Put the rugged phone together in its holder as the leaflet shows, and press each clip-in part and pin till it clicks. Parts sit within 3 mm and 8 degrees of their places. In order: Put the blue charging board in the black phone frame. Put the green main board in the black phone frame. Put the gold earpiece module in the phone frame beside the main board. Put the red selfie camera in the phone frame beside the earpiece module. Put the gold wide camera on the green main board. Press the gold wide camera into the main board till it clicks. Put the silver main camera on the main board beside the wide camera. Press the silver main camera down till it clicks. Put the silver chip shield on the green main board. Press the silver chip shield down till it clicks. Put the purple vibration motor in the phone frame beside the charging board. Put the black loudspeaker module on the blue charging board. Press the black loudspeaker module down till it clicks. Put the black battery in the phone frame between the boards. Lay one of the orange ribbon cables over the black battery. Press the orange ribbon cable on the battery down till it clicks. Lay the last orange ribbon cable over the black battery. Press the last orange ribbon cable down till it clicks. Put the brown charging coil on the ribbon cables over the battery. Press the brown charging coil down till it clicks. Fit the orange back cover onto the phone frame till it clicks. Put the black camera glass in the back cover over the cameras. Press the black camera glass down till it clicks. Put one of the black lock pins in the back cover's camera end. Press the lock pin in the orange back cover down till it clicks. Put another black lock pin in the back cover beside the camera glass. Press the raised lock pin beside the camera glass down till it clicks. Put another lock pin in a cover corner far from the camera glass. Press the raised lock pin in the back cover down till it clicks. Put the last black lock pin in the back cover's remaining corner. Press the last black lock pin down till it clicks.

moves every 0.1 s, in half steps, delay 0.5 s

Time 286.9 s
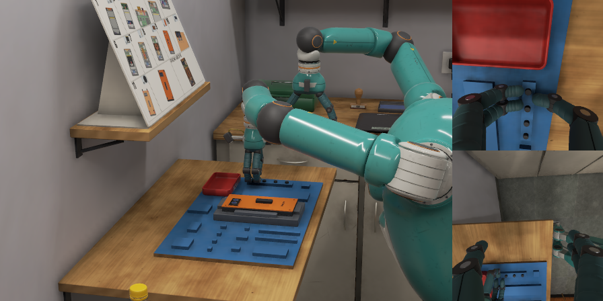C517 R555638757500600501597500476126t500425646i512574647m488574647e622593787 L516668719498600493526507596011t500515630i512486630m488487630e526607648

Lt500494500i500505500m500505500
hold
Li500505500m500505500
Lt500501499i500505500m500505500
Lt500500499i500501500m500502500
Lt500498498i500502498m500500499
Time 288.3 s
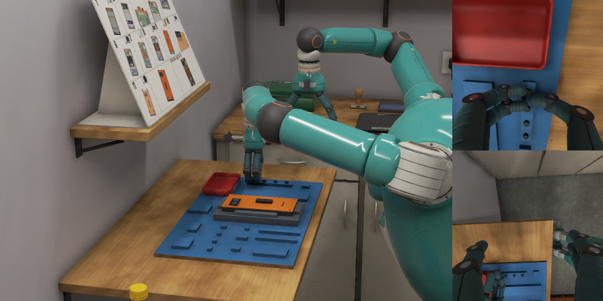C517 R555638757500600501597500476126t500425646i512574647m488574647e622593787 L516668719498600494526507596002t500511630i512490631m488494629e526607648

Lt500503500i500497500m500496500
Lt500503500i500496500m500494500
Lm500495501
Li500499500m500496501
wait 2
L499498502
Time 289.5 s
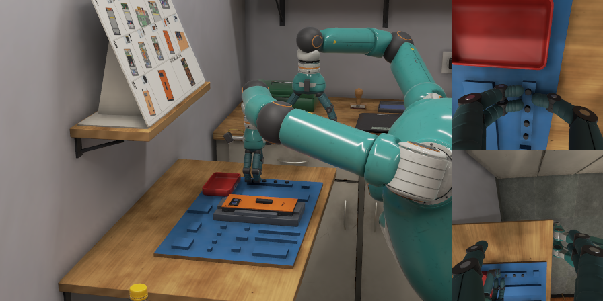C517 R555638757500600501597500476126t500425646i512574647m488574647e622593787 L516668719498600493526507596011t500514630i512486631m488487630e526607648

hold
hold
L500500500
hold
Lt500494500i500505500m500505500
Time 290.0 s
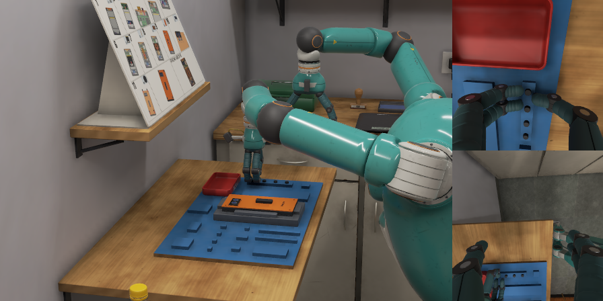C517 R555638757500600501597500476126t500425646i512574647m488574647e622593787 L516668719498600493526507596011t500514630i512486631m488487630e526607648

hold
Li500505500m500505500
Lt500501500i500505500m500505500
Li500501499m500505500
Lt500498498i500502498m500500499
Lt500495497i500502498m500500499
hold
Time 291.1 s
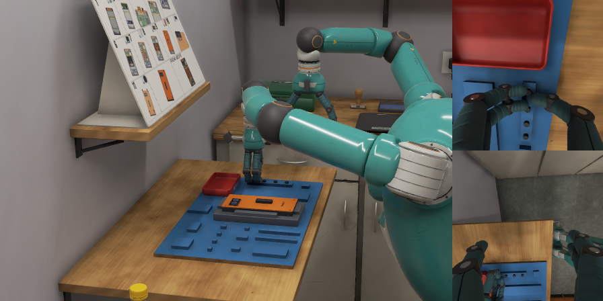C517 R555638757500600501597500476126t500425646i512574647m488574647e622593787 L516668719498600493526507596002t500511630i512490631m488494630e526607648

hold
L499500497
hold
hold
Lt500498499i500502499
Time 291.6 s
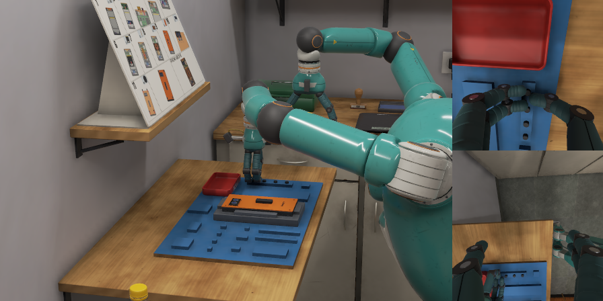C517 R555638757500600501597500476126t500425646i512574647m488574647e622593787 L516668719498600493526507596002t500511630i512490631m488494630e526607648

Lt500499500i500500501
Lt500502500i500498500m500498500
Lt500503500i500497500m500497500
Lt500504500i500496500m500496500
Li500497500m500495500
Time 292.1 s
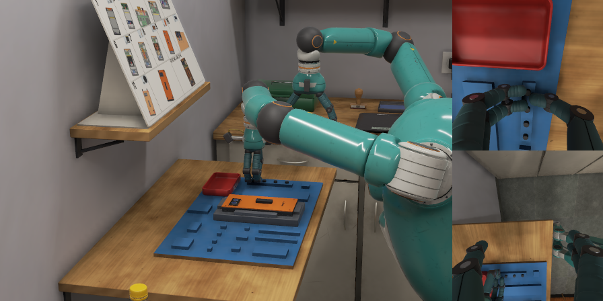C517 R555638757500600501597500476126t500425646i512574647m488574647e622593787 L516668719498600494526507596002t500511630i512490631m488494630e526607648

Lt500501500
hold
Lm500498501
L500498500
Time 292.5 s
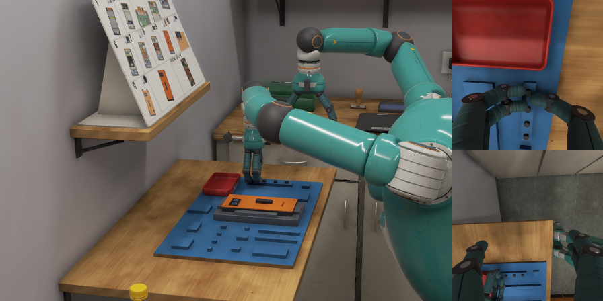C517 R555638756500600501597500476126t500425646i512574647m488574647e622593787 L516668718498600493526507596007t500514630i512488631m488491630e526607648

hold
L500500500i500501499
hold
L500502500
hold
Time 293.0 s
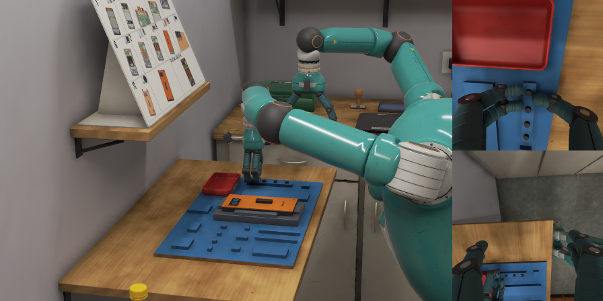C517 R555638757500600501597500476126t500425646i512574647m488574647e622593787 L516668719498600493526507596011t500515630i512486631m488487630e526607648

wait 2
Lt500495499i500505500m500505500
hold
Lt500495500i500505500m500505500
Lt500501500i500505500m500505500
Lt500500499i500501500m500501500
Lt500498498i500502498m500500499
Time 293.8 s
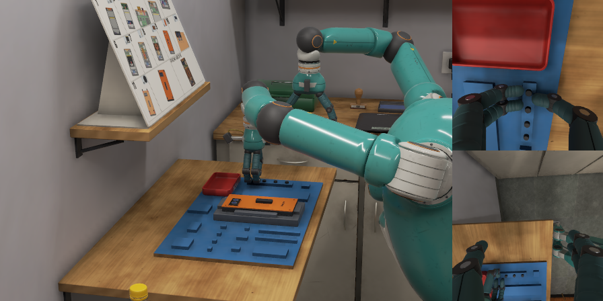C517 R555638757500600501597500476126t500425646i512574647m488574647e622593787 L516668719498600493526507596011t500514630i512487630m488487630e526607648

Lt500496498m500500499
hold
Lt500496498i500503498m500502499
hold
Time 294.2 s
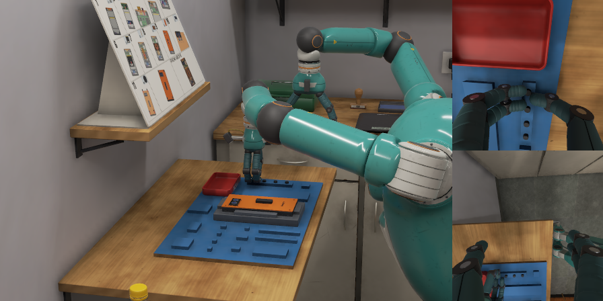C517 R555638757500600501597500476126t500425646i512574647m488574647e622593787 L516668719498600493526507596003t500512630i512491631m488493631e526607648

hold
L500496500
L500494500
L501488498
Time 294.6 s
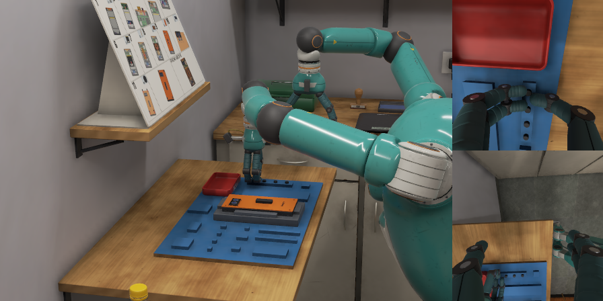C517 R555638757500600501597500476126t500425646i512574647m488574647e622593787 L516668719498600494526507596002t500511629i512491631m488494629e526607648

L501482498
L498470493
L494462486
L488458465
L480460443
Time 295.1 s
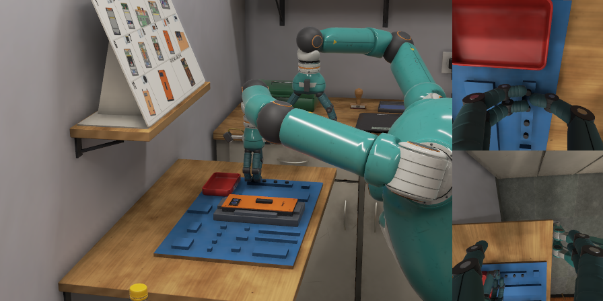C517 R555638757500600501597500476126t500425646i512574647m488574647e622593787 L516666719498600493526507596002t500511629i512490631m488495629e526607648

L474466424
L470476415
L468486410
L466494408
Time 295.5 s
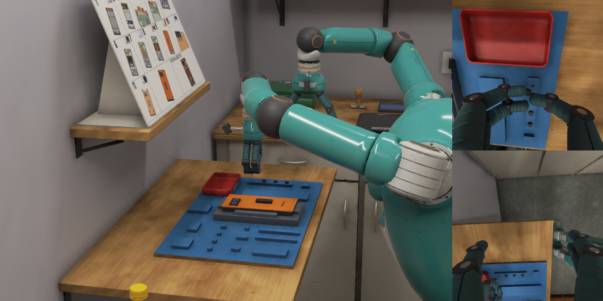C517 R555638757500600501597500476126t500425646i512574647m488574647e622593787 L514658713497600494525507596002t500511629i512490631m488495629e524602644

L469502413e477496413
L472508422e484498424
L479514441e489504442
L486518460e493506462
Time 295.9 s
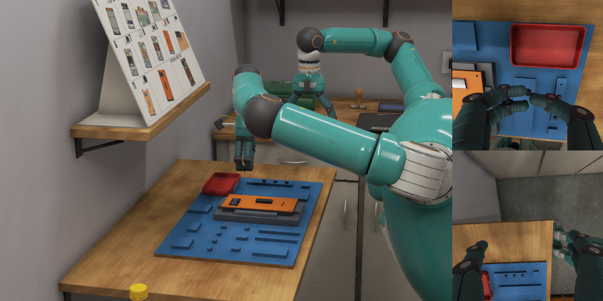C517 R555638757500600501597500476126t500425646i512574647m488574647e622593787 L508654697498600494525507596002t500511629i512490631m488495629e516599626

L491516481
L497514495
L500510500
L500506500
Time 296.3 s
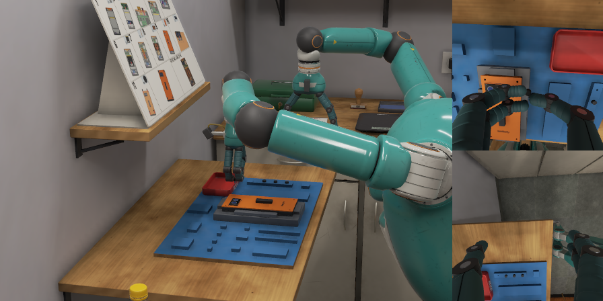C517 R555638756500600501597500476126t500425646i512574647m488574647e622593787 L502656679498600494526506596002t500511629i512490631m488495629e513599609

L500502500
hold
hold
hold
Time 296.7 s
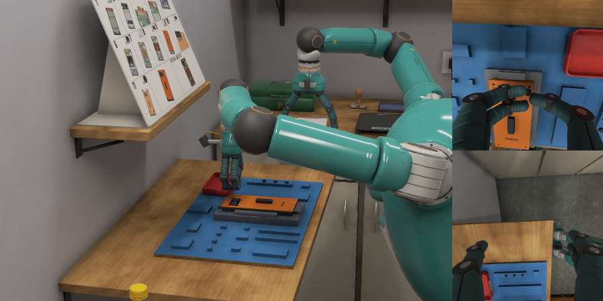C517 R555638757500600501597500476126t500425646i512574647m488574647e622593787 L502658678498600493526507596002t500511629i512490631m488495629e512600607

hold
L500504500
L501506503
Lt500497499i500505498
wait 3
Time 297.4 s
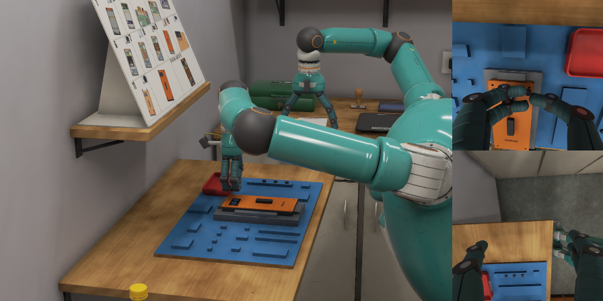C517 R555638757500600501597500476126t500425646i512574647m488574647e622593787 L502659678498600493526507596002t500511629i512490631m488495629e512600607

hold
L498502499
hold
hold
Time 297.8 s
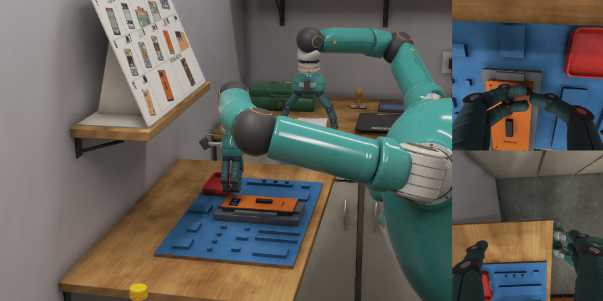C517 R555638757500600501597500476126t500425646i512574647m488574647e622593787 L502659678498600493526507596001t500511630i512491631m488495629e512600607

L500502500
L500504500
hold
L500504500
hold
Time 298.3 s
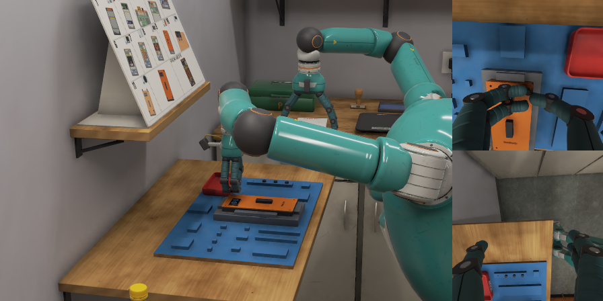C517 R555638757500600501597500476126t500425646i512574647m488574647e622593787 L502659678498600493526507596001t500511630i512491631m488495629e512601607

L501504498
hold
hold
hold
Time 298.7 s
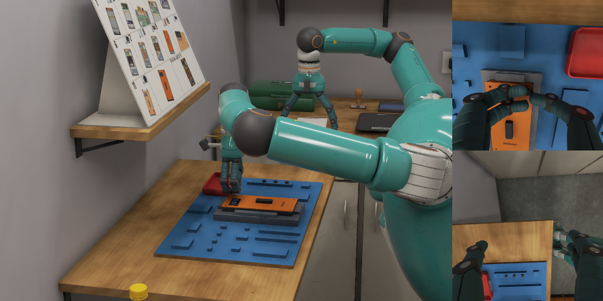C517 R555638757500600501597500476126t500425646i512574647m488574647e622593787 L502660678498600493526507596002t500511630i512491631m488495629e512601607

hold
Lt500496498i500506497m500501500
L498504499
L498504499500498500500
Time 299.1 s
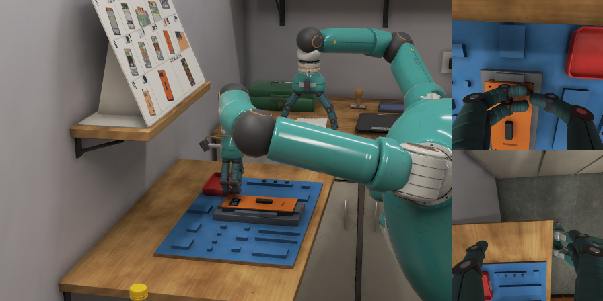C517 R555638757500600501597500476126t500425646i512574647m488574647e622593787 L502660678498600493526507596002t500511630i512491631m488495629e512601607

L500504500
L500506500
hold
hold
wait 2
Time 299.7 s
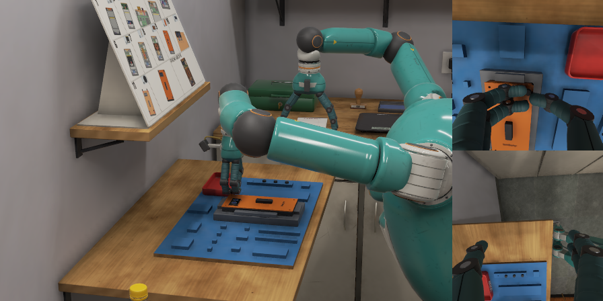C517 R555638757500600501597500476126t500425646i512574647m488574647e622593787 L502660678498600494525507597001t500511630i512491631m488495629e512601607

hold
hold
L500506500m500501500
L501508498t500495497
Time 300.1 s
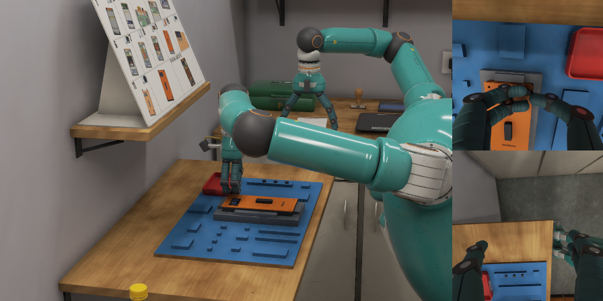C517 R555638757500600501597500476126t500425646i512574647m488574647e622593787 L502661678498600494525507597001t500511630i512491631m488495629e512601607

hold
L499508497i500507497
L498508499
hold
hold
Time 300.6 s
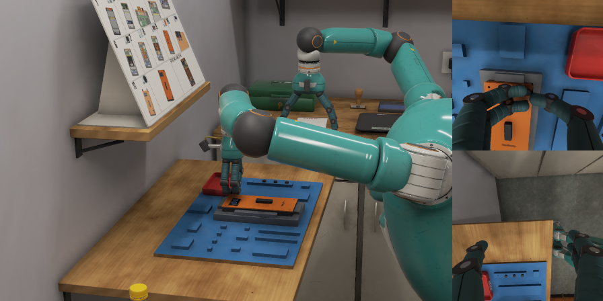C517 R555638757500600501597500476126t500425646i512574647m488574647e622593787 L502661678498600494525507597001t500511630i512490631m488496629e512601607

hold
hold
hold
hold
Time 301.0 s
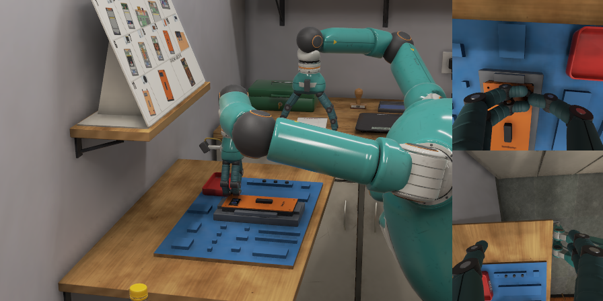C517 R555638756500600501597500476126t500425646i512574647m488574647e622593787 L501661678498600494525507597000t500509628i512492630m488496629e512602607

L502506501t500496499i500507496m500501499
hold
L502508501
hold
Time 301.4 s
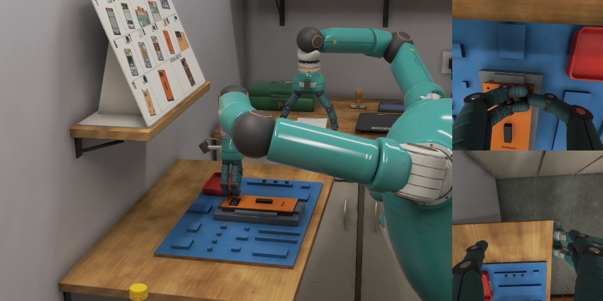C517 R555638757500600501597500476126t500425646i512574647m488574647e622593787 L501661678498600494525507597000t500509628i512492630m488496629e512602607

L500510500
hold
hold
hold
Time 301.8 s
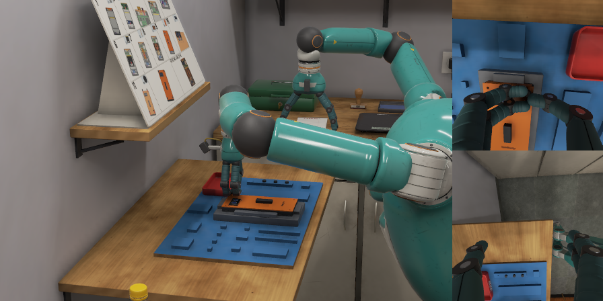C517 R555638757500600501597500476126t500425646i512574647m488574647e622593787 L502662678498600494525507597000t500509628i512492630m488497628e512602607

hold
hold
hold
L502510501t500496499i500508497m500502500
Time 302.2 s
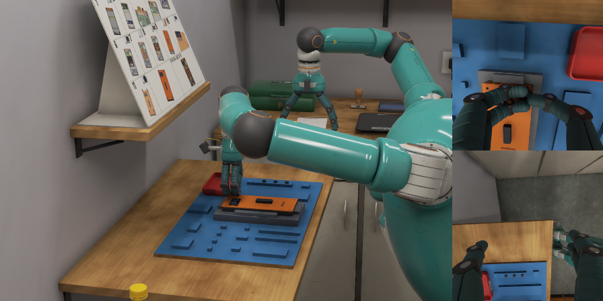C517 R555638757500600501597500476126t500425646i512574647m488574647e622593787 L502662678498600494525507597000t500509628i512492629m488497628e512602607

L502512501
L502514501m500501499
L500514500m500501499
hold
hold
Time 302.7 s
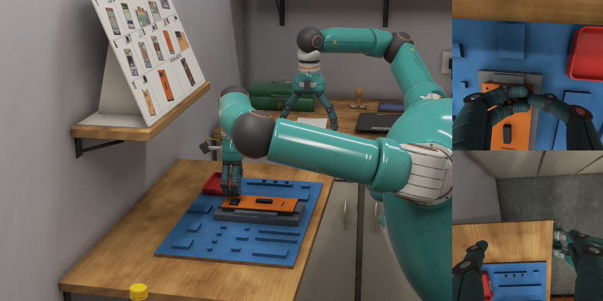C517 R555638757500600501597500476126t500425646i512574647m488574647e622593787 L502662678498600494525507597000t500509628i512492629m488497628e512602607

hold
hold
hold
L499514497
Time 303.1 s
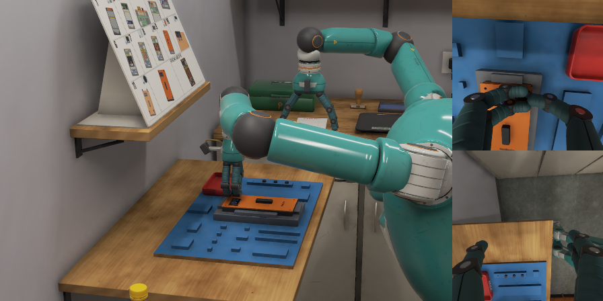C517 R555638757500600501597500476126t500425646i512574647m488574647e622593787 L502662679498600494525507597000t500509628i512492629m488498628e512602607

L499516497t500495498
L499518497
L499518497
L499518497i500508497
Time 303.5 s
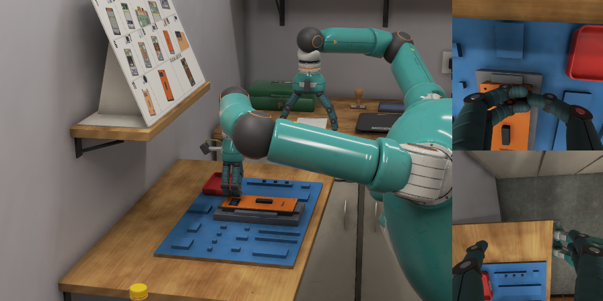C517 R555638757500600501597500476126t500425646i512574647m488574647e622593787 L502662679498600494525507597000t500509628i512492629m488498628e512602607

L499520497
L499522497
L499524497t500494498i500507499
hold
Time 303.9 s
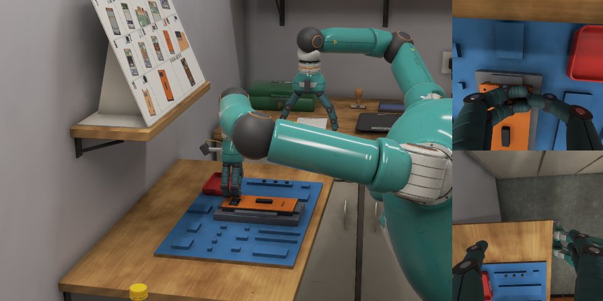C517 R555638757500600501597500476126t500425646i512574647m488574647e622593787 L502663679498600494525506597000t500508627i512492629m488498628e512602607

hold
L499520496
L499514496
L499508497
L501504498
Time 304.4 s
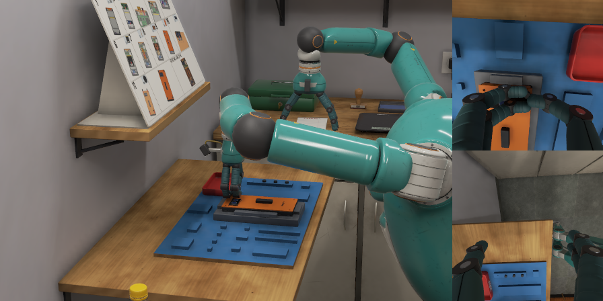C517 R555638756500600501597500476126t500425646i512574647m488574647e622593787 L502663679497600494525506597000t500508626i512491628m488498627e512603607

L501500498
L501496498t500495498i500509497
hold
L500500500
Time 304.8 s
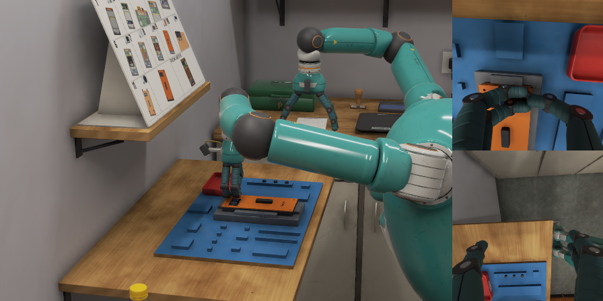C517 R555638757500600501597500476126t500425646i512574647m488574647e622593787 L502663679498600494525507597000t500508627i512491629m488498628e512602607

L500500500
hold
hold
hold
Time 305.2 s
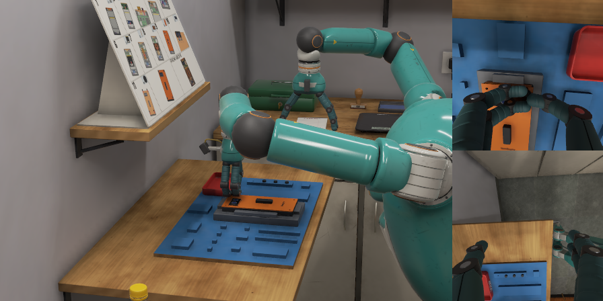C517 R555638756500600501597500476126t500425646i512574647m488574647e622593787 L502662678498600493525507597000t500508628i512492630m488498628e512602607

hold
L500502500t500490493i500512493m500505497
L500504500i500511494
Lt500497498i500504498m500501499
L500504500t500501500i500499500m500498500
Lt500503500i500498500m500496500
Lt500504500i500497500m500495500
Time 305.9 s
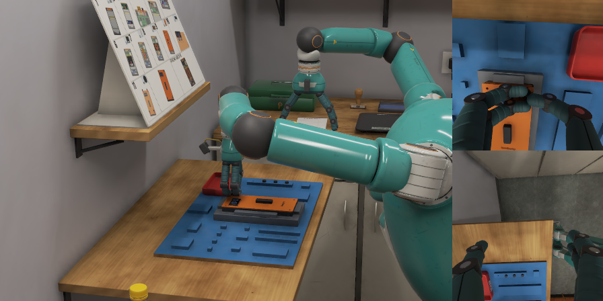C517 R555638757500600501597500476126t500425646i512574647m488574647e622593787 L502662678498600494525507597000t500508628i512492631m488498628e512602607

Lt500505500i500496500m500495500
Lt500509501i500492500m500489502
Lm500490502
Lt500504501i500497500m500492502
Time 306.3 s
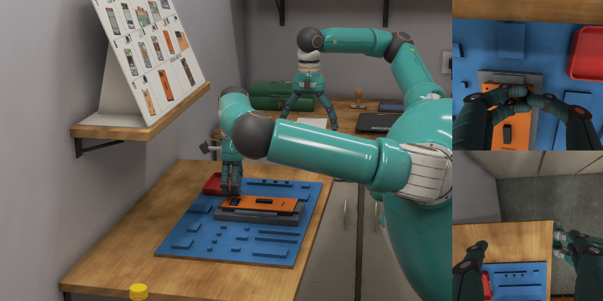C517 R555638757500600501597500476126t500425646i512574647m488574647e622593787 L502662678498600494525507597000t500508628i512490631m488498628e512602607

hold
Lm500498501
L500498500
L500496500
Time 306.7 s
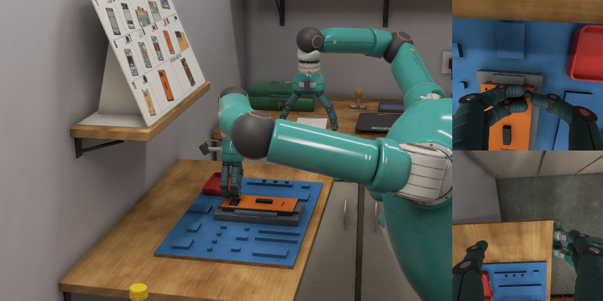C517 R555638757500600501597500476126t500425646i512574647m488574647e622593787 L502663678498600493525507597015t500517629i512483630m488488629e512602607

L500492500
L500490500
L500490500
L500492500
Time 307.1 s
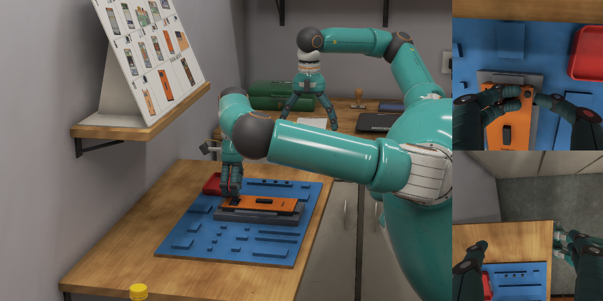C517 R555638757500600501597500476126t500425646i512574647m488574647e622593787 L502662678498600493525507597018t500518629i512483630m488484630e512602607

hold
hold
hold
hold
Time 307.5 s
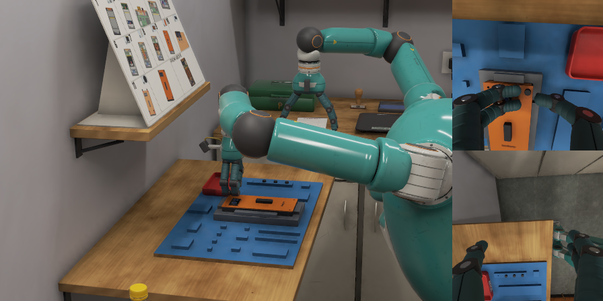C517 R555638757500600501597500476126t500425646i512574647m488574647e622593787 L502661678498600493525507597018t500518629i512483630m488484630e512601607

hold
L495498496503516499500
L492494493503534497500
L487496489503550497500
L483498488505558497500
L484500491505554497500
L490502493504540499500
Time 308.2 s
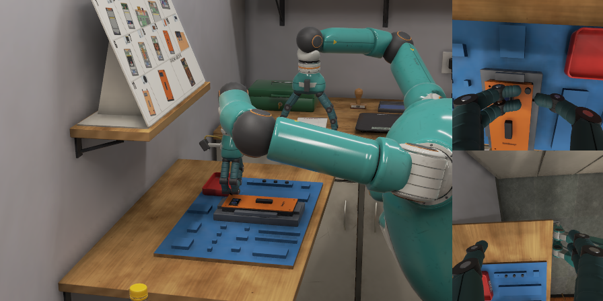C517 R555638757500600501597500476126t500425646i512574647m488574647e622593787 L502660678498600494526507596018t500518629i512483630m488484630e512601607

L495504496503522499500
L498504499
L500512500
L502520501
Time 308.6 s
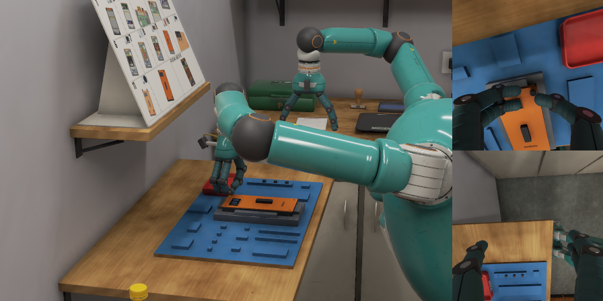C517 R555638757500600501597500476126t500425646i512574647m488574647e622593787 L498659676499600498563502577018t500518629i512483630m488484630e511603603

L500520500
L498524499t500501502
L499524497
L499522497t500502504
